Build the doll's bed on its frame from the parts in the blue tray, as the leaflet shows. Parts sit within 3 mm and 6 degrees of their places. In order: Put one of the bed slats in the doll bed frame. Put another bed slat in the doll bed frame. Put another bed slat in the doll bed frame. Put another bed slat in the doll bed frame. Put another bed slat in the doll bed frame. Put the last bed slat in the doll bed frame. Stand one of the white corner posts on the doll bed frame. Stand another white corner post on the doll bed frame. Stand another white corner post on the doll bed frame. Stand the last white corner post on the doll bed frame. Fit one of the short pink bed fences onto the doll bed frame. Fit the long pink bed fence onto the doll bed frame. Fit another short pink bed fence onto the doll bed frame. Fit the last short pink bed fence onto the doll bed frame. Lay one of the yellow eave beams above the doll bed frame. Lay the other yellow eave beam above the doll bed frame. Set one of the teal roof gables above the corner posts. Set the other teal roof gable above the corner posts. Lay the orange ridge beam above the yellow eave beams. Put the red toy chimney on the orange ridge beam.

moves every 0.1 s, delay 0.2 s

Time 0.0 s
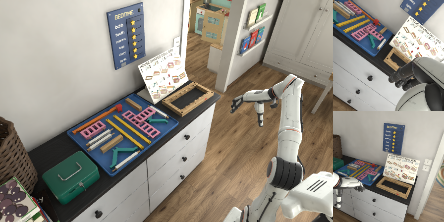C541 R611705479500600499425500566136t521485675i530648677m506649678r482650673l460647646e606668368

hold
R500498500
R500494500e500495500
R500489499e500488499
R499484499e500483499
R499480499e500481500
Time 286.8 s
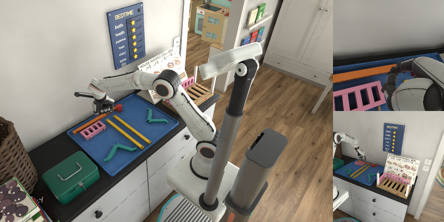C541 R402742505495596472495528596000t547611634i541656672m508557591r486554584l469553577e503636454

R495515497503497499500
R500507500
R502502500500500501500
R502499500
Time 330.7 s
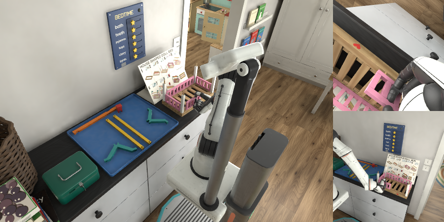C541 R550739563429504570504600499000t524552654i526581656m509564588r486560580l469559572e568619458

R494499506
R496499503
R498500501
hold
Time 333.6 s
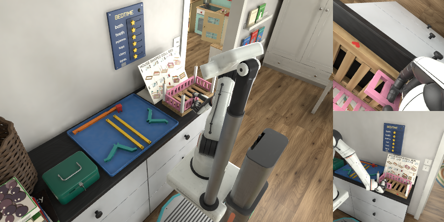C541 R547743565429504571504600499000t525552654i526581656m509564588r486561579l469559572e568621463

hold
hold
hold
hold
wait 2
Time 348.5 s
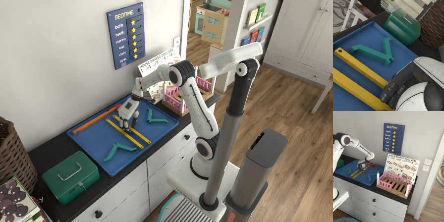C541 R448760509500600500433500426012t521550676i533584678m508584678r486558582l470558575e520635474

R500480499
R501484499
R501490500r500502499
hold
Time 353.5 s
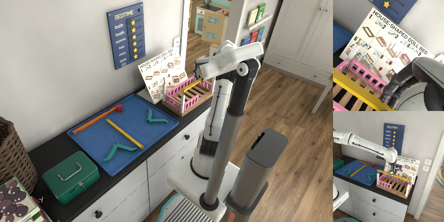C541 R561708575499600503430497571012t521550676i533584678m508583677r486561579l469560572e563618457

R499500499
R499501498
R500502498
R500501499
R500501499
R499501499
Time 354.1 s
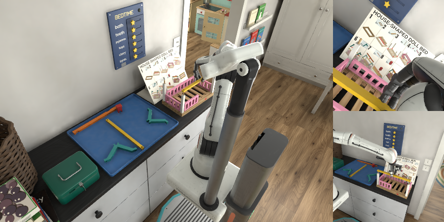C541 R560709575499600503430497571012t521550676i533584678m508583677r486561579l469560572e563618457

R499501499
R499501499
R500501499
R500501499
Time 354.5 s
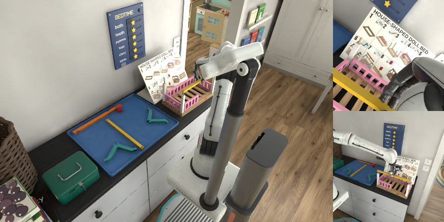C541 R560709575499600503430497571012t521550676i533584678m508583677r486561579l469560572e563618457

hold
hold
hold
hold
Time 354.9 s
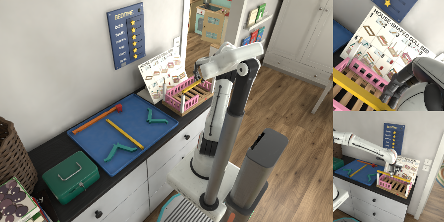C541 R560710575499600503430497571012t521550676i533584678m508583677r486561579l469560572e563619457

R500500499
hold
hold
R500500499499500501500
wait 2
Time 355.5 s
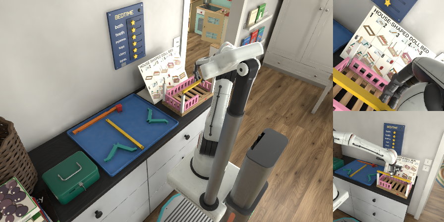C541 R561710575499600503430497571012t521550676i533584678m508583677r486561579l469560572e563619457

R499499500
R499500500
R500500499
R500501499499500501500
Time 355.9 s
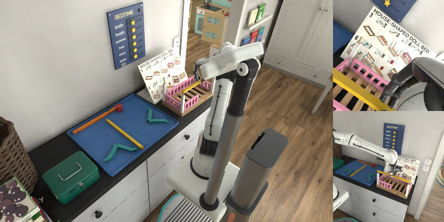C541 R560711575498600502430497571012t521550676i533584678m508583677r486561579l469560572e564619458

R500503499
R500505499500500500500
R500505499
R500505499
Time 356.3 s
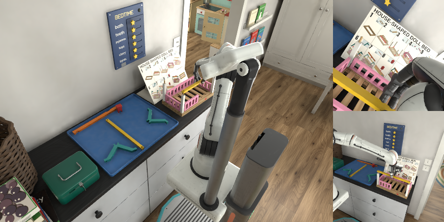C541 R561712575497600501430497571012t521550676i533584678m508583677r486561579l469560572e564619459

R499505498
R499505498
R500504499
R500504499
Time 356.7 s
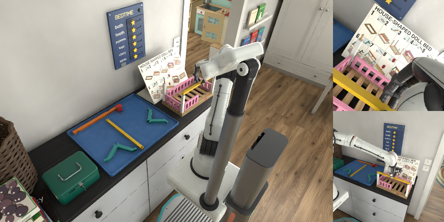C541 R560715575497600502430497571012t521550676i533584678m508583677r486561579l469560572e564619460

R500503499
hold
hold
Rt501519494i499489496m500491496
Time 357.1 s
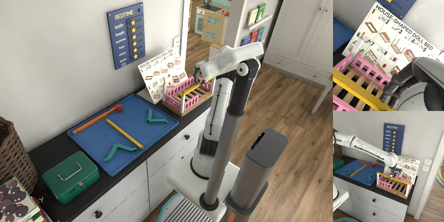C541 R561716575497600502430497571013t521550677i534584678m509584678r486561579l469560572e564620460

Rt500504499i500497499m500498499
Rt500499500i500501500m500501500
Rt500499500i499502500m500501500
Rt500499500i499502500m500502500
Rt500498500i500502500m500502500
Rt500495500i500504500m500505500r500499502l500499502
Ri501503500m500504500r501495505l501496504
Rm500502500r500499507l500498506
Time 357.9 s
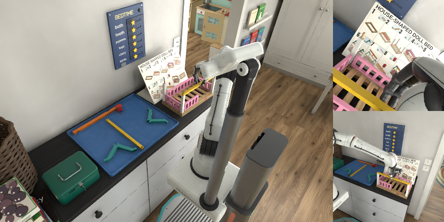C541 R561717575497600502430497571018t521547677i533587678m508586678r486561579l469560572e564620460

Rr500499505l501497505
Rr499502506l501499507
Rl501499506
Rr500500503
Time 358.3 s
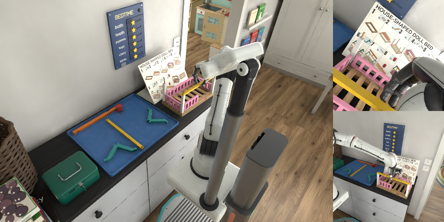C541 R561717575497600502430497571026t521543677i534590678m508590678r486559586l469556578e564620460

Rr500499502
Rr500499502
Rr500499502
hold
R500496499r500499501
R499484499
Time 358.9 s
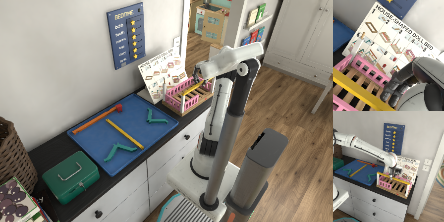C541 R561717575497600502430497571026t521543677i534590678m508590678r486558592l470555584e564620460

R494475498500498500500
R480476495500493500500
R464486492499489500500
R452498491499486500500
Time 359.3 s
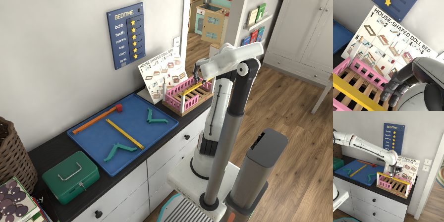C541 R560711575497600502429497570026t521543677i534590678m508590678r486557593l470555584e564619458

R443507490499483500500t501501500m500499500
R440513487499482500500
R440515484499482500500
R441516479500482501500
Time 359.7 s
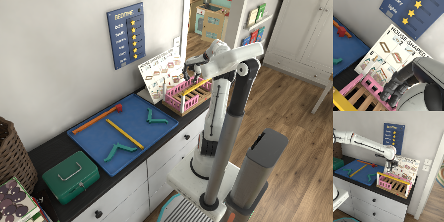C541 R541709571498600500416498554025t521543677i534590678m508590678r486557593l470555584e560619459

R444517476500482501500
R445518471500481500500
R446519468499480500500
R449518465499480501500
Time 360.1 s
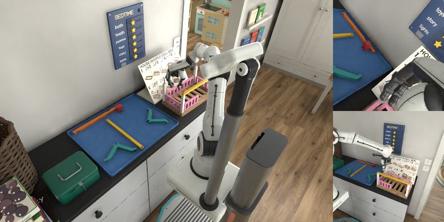C541 R515716563499600500404499529024t521544677i534590678m508589678r486557593l470555584e555620461

R451518462499480501500
R453517461499481501500
R453517460499480501500
R453518459499480501500
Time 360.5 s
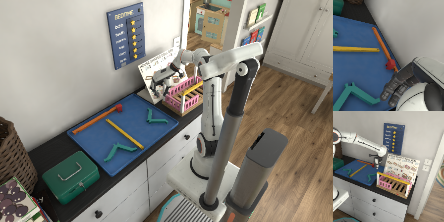C541 R493724548501600499400501499024t521544677i534590678m508589678r486557593l470555584e548620462

R454517460499481501500
R454518459499480501500
R454517460500480501500
R453518459500481502500
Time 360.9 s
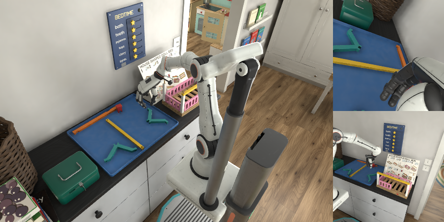C541 R472732531502600498405501470024t521544677i534590678m508589678r486557593l470555584e541622463

R453517459500481502500
R455517460500482502500
R460518463500483502500
R470520471500487502500
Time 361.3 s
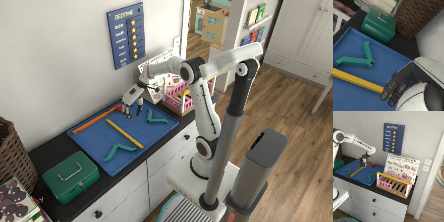C541 R452739513502600500418502443024t522544677i534590678m508589678r486557593l470555584e530626465

R479522479500491502500
R490521490500495502500
R498516498
R501507500
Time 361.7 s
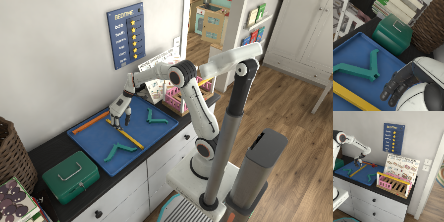C541 R438748500502600501432502427024t522544677i534590678m508589678r486557593l470555584e519631466

R502501500
hold
hold
hold
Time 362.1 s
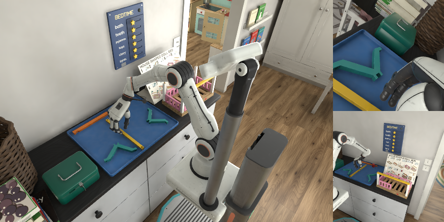C541 R437753500500600501433501426024t522544677i534590678m508589678r486557593l470555584e517632468

hold
R502499500
hold
hold
R502508500499500500500
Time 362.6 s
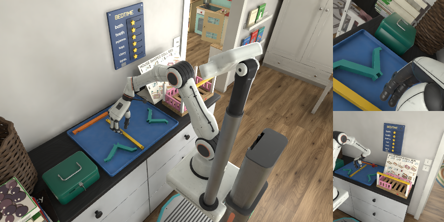C541 R437753500500600501433500426024t522544677i534590678m508589678r486557593l470555584e517632468

R502516500
R502518500
R502514500500500501500
R502508499
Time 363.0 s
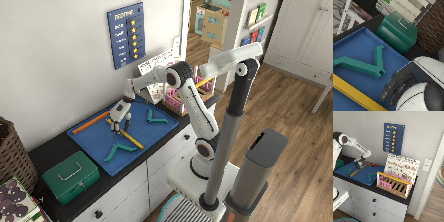C541 R437757500500600499433500426024t522544677i534590678m508589678r486557593l470555584e516634469

hold
hold
hold
Rt500505500i500495500m500495500
hold
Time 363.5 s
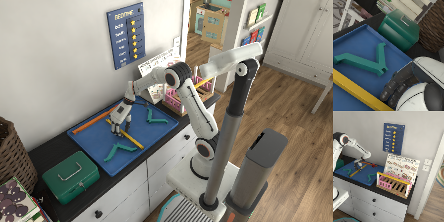C541 R437760500500600499433499426024t522544677i534590678m508589678r486557593l470555584e515635470

Rt500505500i500494500m500495500
Rt500502500i500494500m500495500
Ri500499500m500499500
Rt501513496i499495498m500496498r500500498l501501499
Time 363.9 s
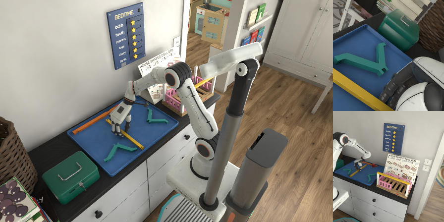C541 R437760500500600499433499426016t522547677i534584679m508584678r486557593l470555584e515635470

Rt502525491i498490496m500491495r500500496l501501496
Rt503532488i497485494m499486493r500500496
Rr500500496l501501496
Ri497484494m499485493r500500496l501501497
